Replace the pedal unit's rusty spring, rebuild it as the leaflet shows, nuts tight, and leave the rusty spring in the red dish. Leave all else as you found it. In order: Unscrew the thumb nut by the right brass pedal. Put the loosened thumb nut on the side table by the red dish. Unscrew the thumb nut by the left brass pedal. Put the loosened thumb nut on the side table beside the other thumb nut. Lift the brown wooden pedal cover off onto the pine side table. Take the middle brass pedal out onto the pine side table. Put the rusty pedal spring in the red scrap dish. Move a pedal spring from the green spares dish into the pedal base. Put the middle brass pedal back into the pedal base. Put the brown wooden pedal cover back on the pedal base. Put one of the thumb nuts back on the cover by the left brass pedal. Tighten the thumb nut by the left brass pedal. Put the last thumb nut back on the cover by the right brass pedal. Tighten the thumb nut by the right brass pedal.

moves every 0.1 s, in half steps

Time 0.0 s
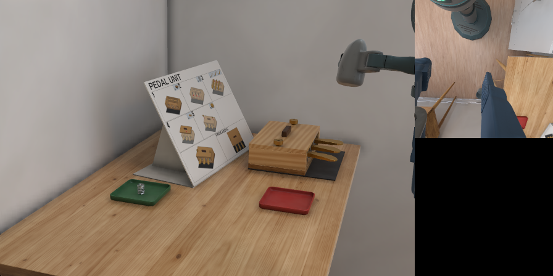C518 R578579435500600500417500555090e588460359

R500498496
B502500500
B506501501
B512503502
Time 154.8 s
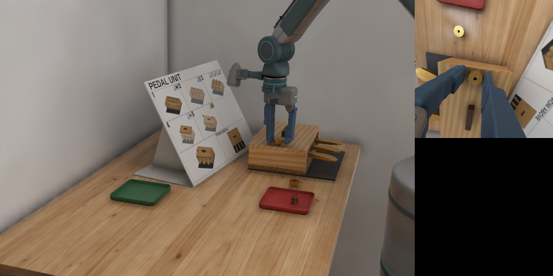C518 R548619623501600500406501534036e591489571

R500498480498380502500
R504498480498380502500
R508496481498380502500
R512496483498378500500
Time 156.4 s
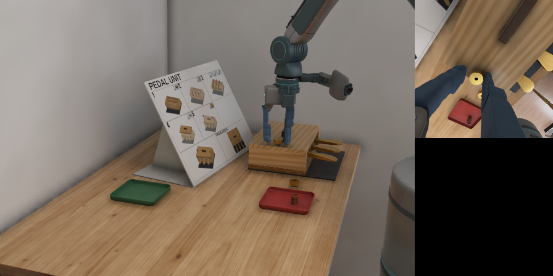C518 R555619622500600499600500507036e596486572

R494502501502460500485
hold
hold
hold
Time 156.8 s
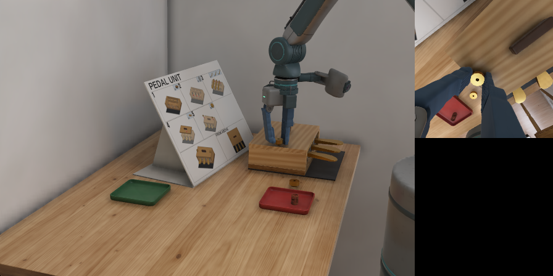C518 R555620623501600499597500525025e595487572

R500498498500506500500
R501498494500538500496
R499498490502576500500
R497498488502602500500
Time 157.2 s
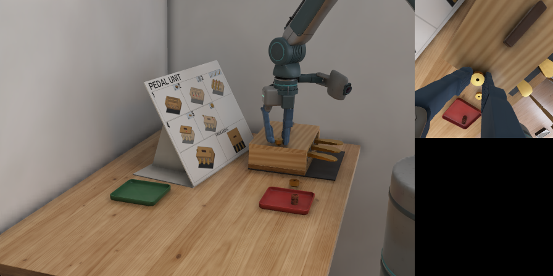C518 R555620622501600500600499497024e595487571

R495498486500616500500
R493498485500620500500
R491498487500622502500
R489498489500622502500
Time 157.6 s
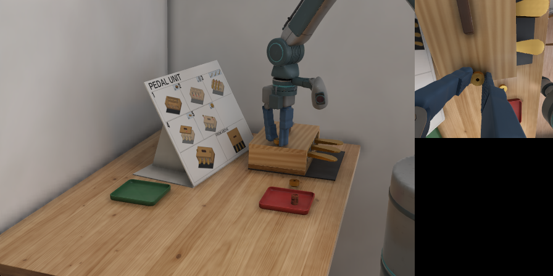C518 R554620620502600500563499422024e594486570

R487498493500622502500
R486498495502620502500
R486498499502622502500
R486498501502622502500
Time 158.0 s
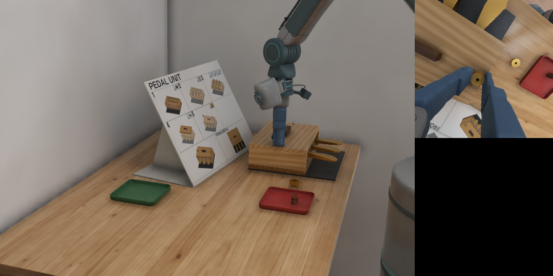C518 R551620619502600499478499402024e593487570

R488500503502620500500
R490500505504620500500
R491500507504622500500
R493498509504622500500
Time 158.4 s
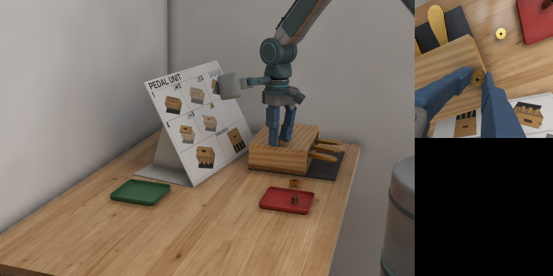C518 R549620621501600499410501456024e592488571

R497498510504620500500
R499498510504620500500
R503498510504622498500
R505500508502622498500
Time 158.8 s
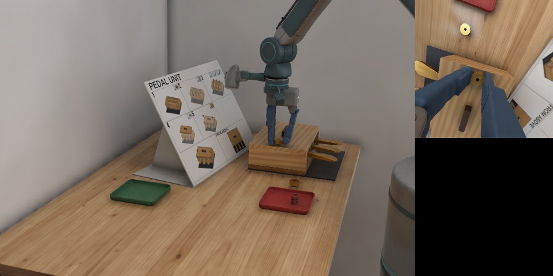C518 R549620623500600499409501542024e592489572

R507498507502620498500
R508498505502610498500
R508498503502594498500
R504498500502556498500
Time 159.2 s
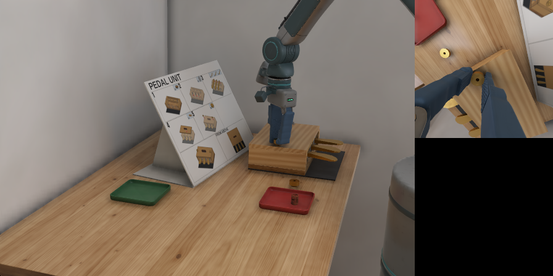C518 R551620625500600499467501594024e593489573

hold
hold
R498498498500500500500
R500498498
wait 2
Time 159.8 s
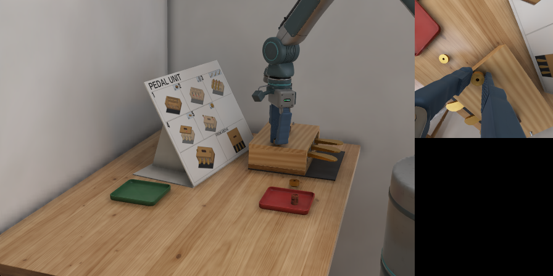C518 R551620625501600500475501597024e593489573

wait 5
R502498498500500500512
hold
hold
R500496496
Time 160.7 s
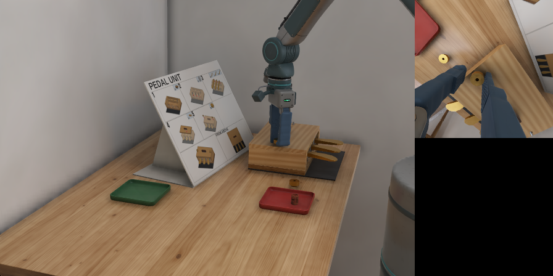C518 R551620625501600499475501597036e593489573

hold
R498496500500494500500
R496494504500488500500
R492494501500460500500
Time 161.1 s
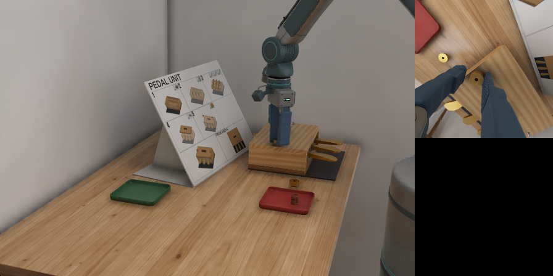C518 R550620626501600499471501596036e593490573

R490496495500420502500
R489496489500394502500
R489496487500388502500
R491496483500388502500
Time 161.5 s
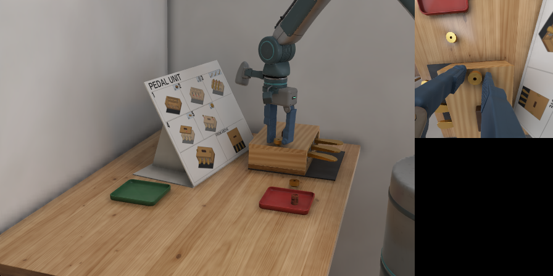C518 R548620625501600500423501564036e591490572

R496498482498388502500
R500498482498388500500
R504498482498388500500
R506496482498388502500
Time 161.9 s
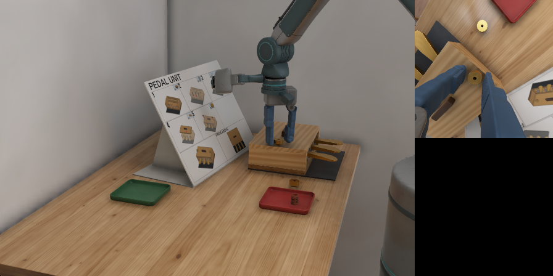C518 R547620621501600500403501477036e591489571

R510496483498388502500
R514498483498388502500
R513496487498388502500
R515496491498388500500
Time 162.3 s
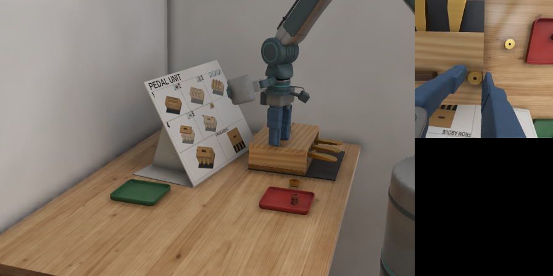C518 R549620618500600500452500412036e592486569

R517498493498388500500
R518498496498386500500
R518498500500388500500
R516496503500388500500
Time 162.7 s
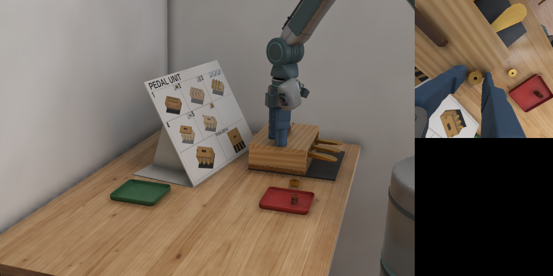C518 R553620618500600500533500405036e594485569

R515496507500388500500
R513496511500388500500
R511498511500388498500
R507498513500388498500
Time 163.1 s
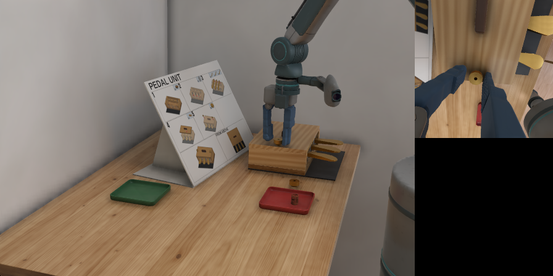C518 R555620620500600499587500451036e595485570

R503498514500388500500
R499500510500412500500
R496502502500448500485
R494502497502478500500
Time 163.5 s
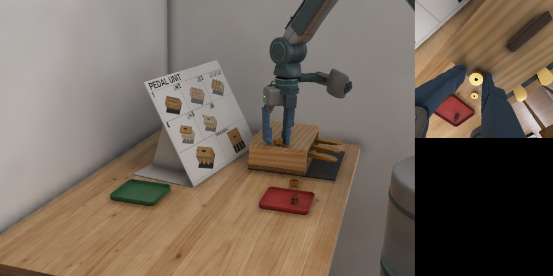C518 R555620623501600499598500519036e595487572

hold
hold
hold
R500496496500520500500
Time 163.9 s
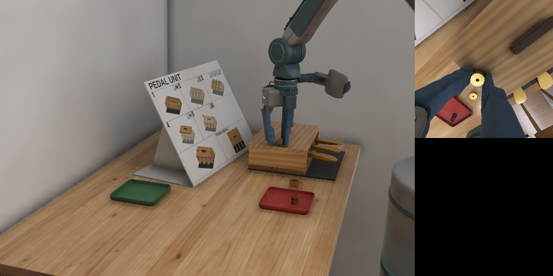C518 R555620623501600500597499525024e595487572

R501496492500552500496
R499496488500584500500
R497496486500606500500
R495496486500616500500
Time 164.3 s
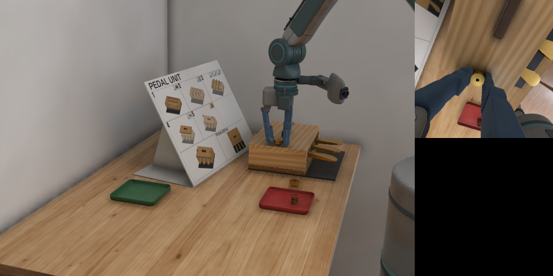C518 R555620622501600500598499480024e594487571

R493496487500620500500
R491498489500620500500
R489498491502622500500
R487498493502622502500
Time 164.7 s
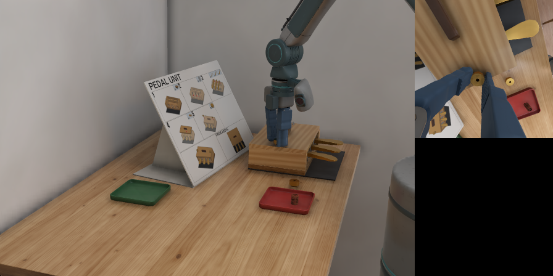C518 R553621619502600500536499407024e593487570

R486498497502620502500
R486498499502620502500
R488498503502620502500
R490498505504620502500
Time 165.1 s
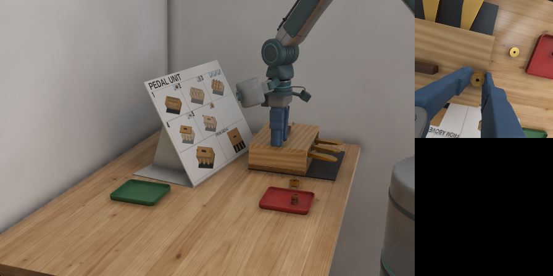C518 R550621619502600499450500413024e592488570

R491498507504620500500
R493498509504620500500
R495498510504620500500
R499498510504622500500
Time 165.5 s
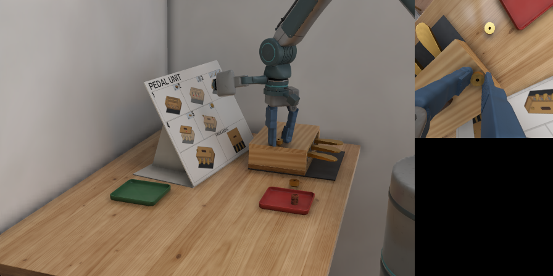C518 R549621622501600498401501484024e591489571

R501498510504622498500
R505498510504620498500
R507498509504620498500
R509498507502620498500
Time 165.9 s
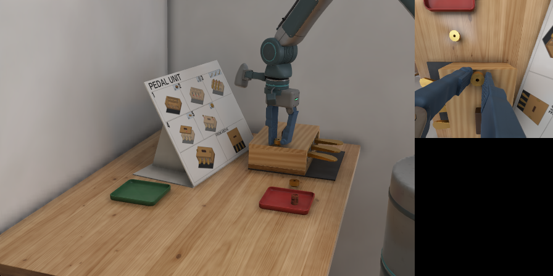C518 R549621624500600499426501567024e592490573

R512498505502620498500
R512498501502622498500
R512498499502622496500
R512498497500610496500
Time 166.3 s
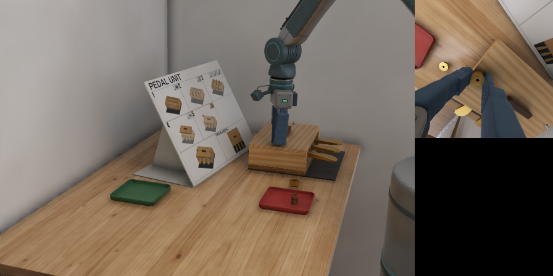C518 R552621625500600500506500600024e593489573

R510498495500592498500
R506498495500562498500
R502498496500528498500
hold
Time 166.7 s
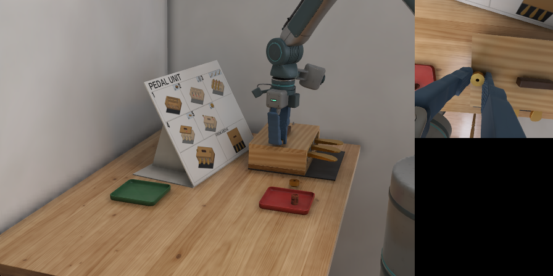C518 R553621625500600500551500586024e594489573

hold
R500498498500500500500
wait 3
R500498498500500500512
hold
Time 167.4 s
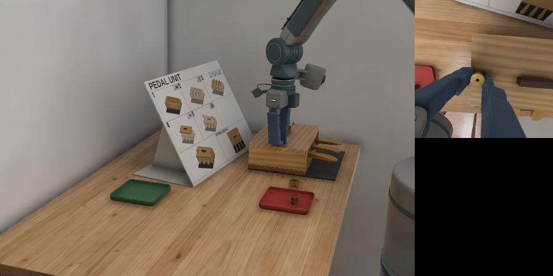C518 R553621625501600499552500585024e594489573

hold
R502498496500498500500
R502496496
R504494500500492500500
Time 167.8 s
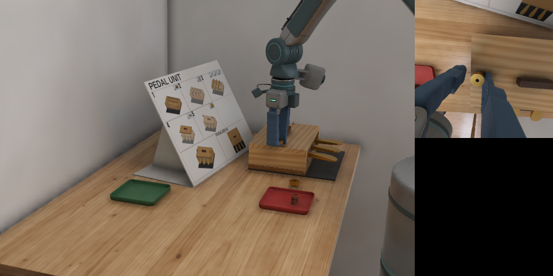C518 R553621625501600499551500586036e594489573

R502492504500480500500
R495492506500442500500
R490496503500404502500
R484498499500384502500
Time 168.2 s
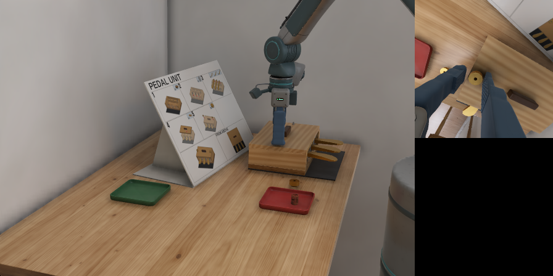C518 R552620626501600499503501600036e594489573

R482496496500378502500
R485496493500378502500
R487496489500380502500
R489496485500380502500
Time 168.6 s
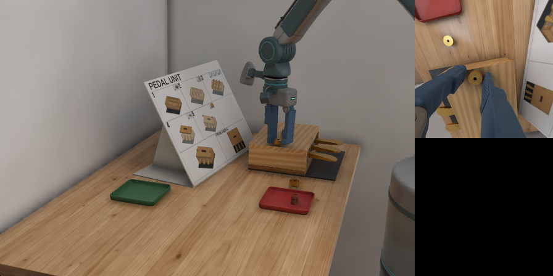C518 R549620625501600499432501573036e592490573

R491496483500378502500
R496498482498378502500
R500498480498380502500
R504498480498380502500
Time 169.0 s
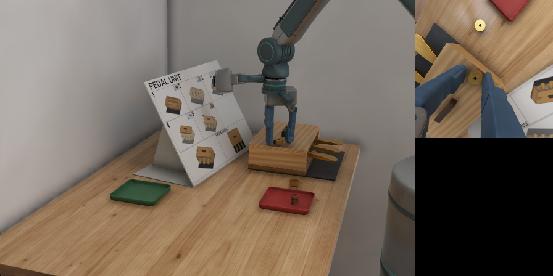C518 R547620621501600500402501481036e591489571

R508496481498380502500
R512496483498380500500
R513496485498380500500
R515498487498380500500
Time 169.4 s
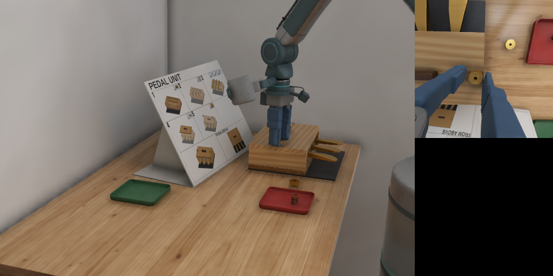C518 R549620619501600500444501417036e592487569

R517498491498380500500
R518496496498380500500
R518496500498378500500
R518498504498378500500
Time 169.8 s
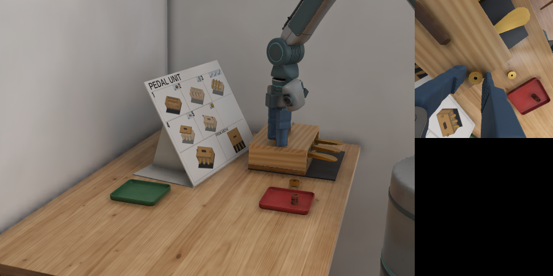C518 R553620618500600500540500408036e594485569

R515498507498380500500
R513498509500380500500
R511496513500380500500
R507496515500380500500
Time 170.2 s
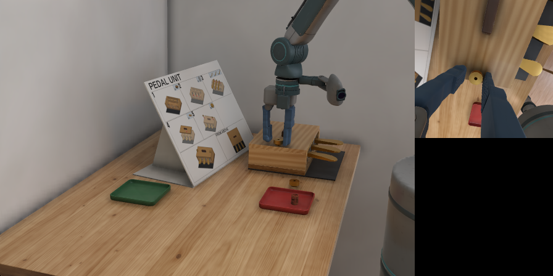C518 R555620621500600499596500473036e595486571

R503498514500384500500
R499502508500416500500
R496502502502456498485
R494500497
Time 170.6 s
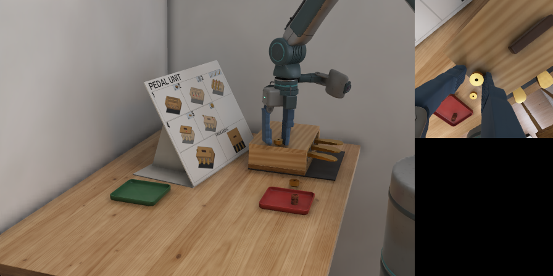C518 R555621623501600499597499525036e595487572

R498498496502498500500
R500498498
hold
hold
R500498498500504500496
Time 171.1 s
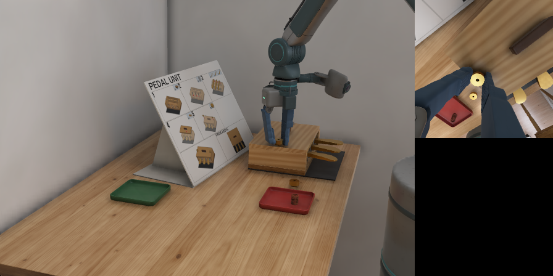C518 R555621623501600500597499524024e595487572

R501498494500528500500
R501498490500560500500
R499498488500592500500
R497498486500610500500
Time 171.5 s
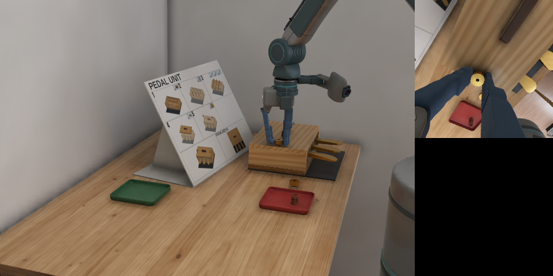C518 R555621622501600500599499484024e594487571

R495498486500618500500
R491498487500620500500
R489498489500622500500
R489498491502622502500
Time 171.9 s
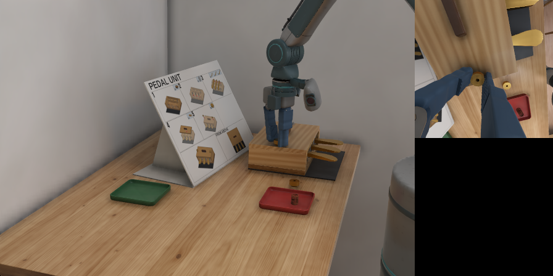C518 R553621620502600500550499413024e593487570

R486498495502620502500
R486498497502620502500
R486498501502620502500
R488498503502620502500
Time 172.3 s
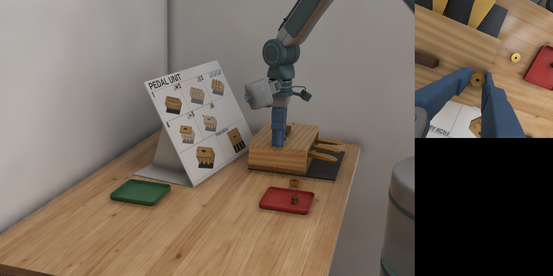C518 R551621619502600499464500407024e592487570

R490498505502620500500
R491498507504620500500
R493498509504620500500
R495498512504620500500
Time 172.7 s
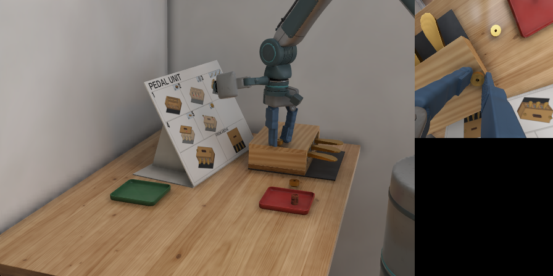C518 R549621621501600498405500469024e591489571

R499498512504622498500
R503498512504622498500
R505498510504620498500
R507498509504620498500
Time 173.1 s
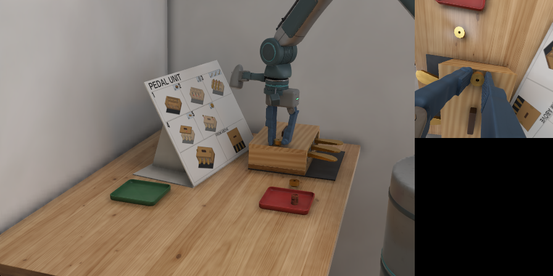C518 R549621624500600499417501555024e592490573

R509498507502620498500
R512498505502620498500
R512498501502620496500
R514498499502620496500
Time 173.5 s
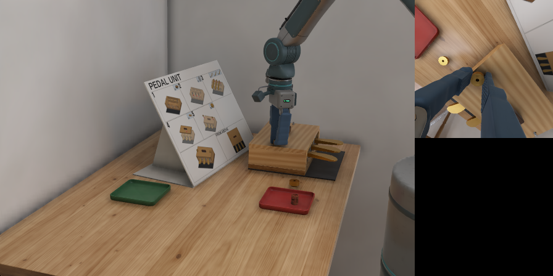C518 R551621625500600499490501600024e593489573

R512498497502606498500
R508498495500586498500
R506498497500552498500
R502498496
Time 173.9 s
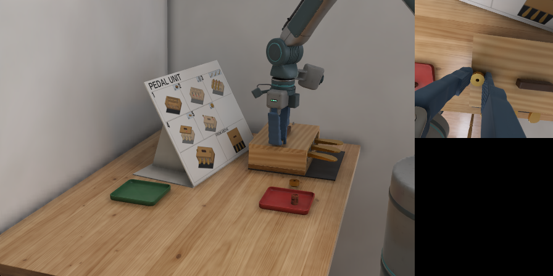C518 R553621625500600500550500586024e594489573

hold
hold
R500498498500500500512
hold
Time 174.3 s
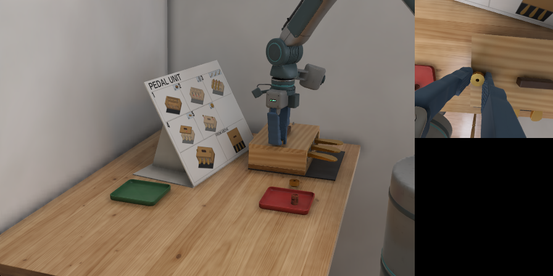C518 R553621625501600500552500586024e594489573

hold
hold
R502496498500496500500
R504492502500488500500
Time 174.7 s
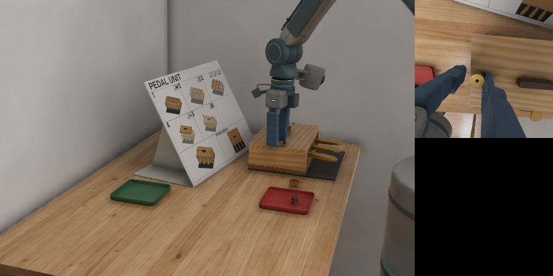C518 R553621625501600499551500586036e594489573

R501490506500464500500
R494494505500422500500
R486498501500392500500
R482498496500380502500
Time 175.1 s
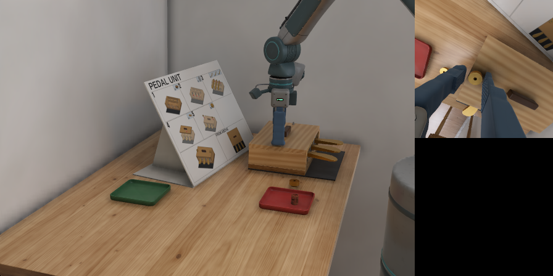C518 R552620626501600499514500599036e593490573

R485496493500378502500
R487496491500378502500
R487496487500380502500
R489496483498380502500
